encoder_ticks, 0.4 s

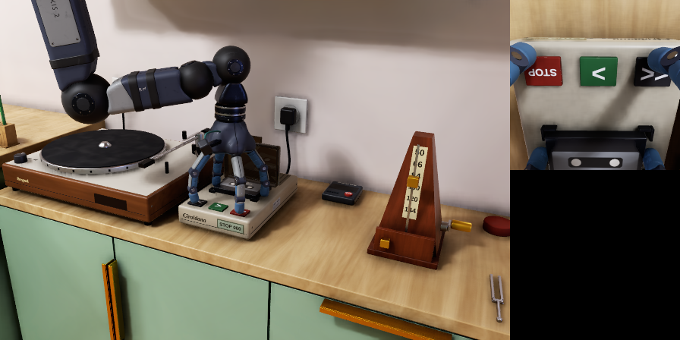R joints -31 2 108 -9 -112 -95, 255 152 65, 0 -7 -100, -71 70 -5, 136, tips 0 -73 148, 68 0 148, 2 79 148, -77 -3 148. Torso joints 449. Base. Camera 678 -626 460, -40 84 -36, 90 43 1
1690,2066,3280,1943,773,963,136,0,-73,148,68,0,148,2,79,148,-77,-3,148,449,0,0,2048

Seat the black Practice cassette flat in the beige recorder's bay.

1695,2062,3284,1941,773,961,150,0,-90,145,89,0,145,0,90,144,-90,0,144,449,0,0,2048
